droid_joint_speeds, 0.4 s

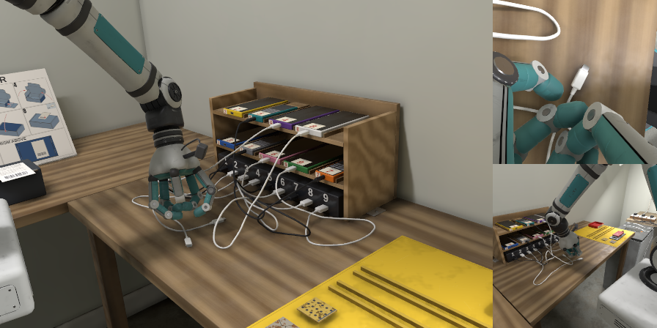R joints -18 17 121 153 -58 73, 460 27 38, -9 -43 -90, -79 57 -20, 20, tips 0 -30 133, -21 6 90, 7 7 130, 14 -1 115, 11 -10 115. Torso joints 549. Base. Camera 165 -793 459, 45 83 -34, 86 -50 -7

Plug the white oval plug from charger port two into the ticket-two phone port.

[0.02, 0.02, 0.14, -0.13, 0.19, -0.03, 0.89, 0.000, 0.000, 0.000, 0.000, 0.000, 0.000, 0.008, 0.012, 0.017, 0.005, 0.017, 0.019, -0.009, -0.020, 0.015, 0.000, 0.000, 0.000, 0.000]
